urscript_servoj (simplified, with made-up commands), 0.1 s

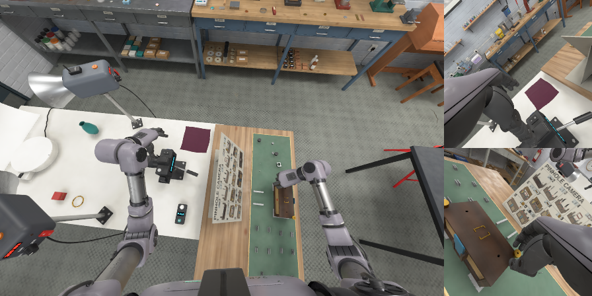R joints -7 29 99 65 -95 -96, 309 -332 115, 1 -1 -100, -22 98 -1, 24, tips 15 27 124, 22 66 125, 5 67 125, -11 40 66, -27 38 60. L joints 8 10 122 21 -94 -10, 480 270 319, 0 0 -100, -94 34 0, 96, tips 15 12 123, 26 -105 124, 5 -106 125, -16 -106 122, -40 -102 103. Torso joints 732. Base. Head -3 69. Camera 216 -3 939, 36 -2 -93, -5 -100 0
right: servoj([-0.1308, 0.5021, 1.7297, 1.1320, -1.6552, -1.6838])
right: rq_move(191)
right: set_thumb([0.015, 0.027, 0.124])
right: set_index([0.022, 0.066, 0.125])
right: set_middle([0.005, 0.067, 0.125])
right: set_ring([-0.011, 0.040, 0.066])
right: set_little([-0.027, 0.038, 0.060])
left: servoj([0.1477, 0.1733, 2.1349, 0.3591, -1.6350, -0.1762])
left: rq_move(0)
left: set_thumb([0.015, 0.012, 0.123])
left: set_index([0.026, -0.105, 0.124])
left: set_middle([0.005, -0.106, 0.125])
left: set_ring([-0.016, -0.106, 0.122])
left: set_little([-0.040, -0.102, 0.103])
set_torso([0.732])
set_base([0.000, 0.000, 0.0000])
set_head([-0.0497, 1.1998])

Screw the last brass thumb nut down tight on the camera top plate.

right: servoj([-0.0052, 0.3805, 1.6353, 0.9488, -1.9547, -2.0280])
right: rq_move(192)
right: set_index([0.022, 0.066, 0.124])
right: set_middle([0.005, 0.066, 0.125])
left: servoj([0.1460, 0.1736, 2.1359, 0.3614, -1.6348, -0.1746])
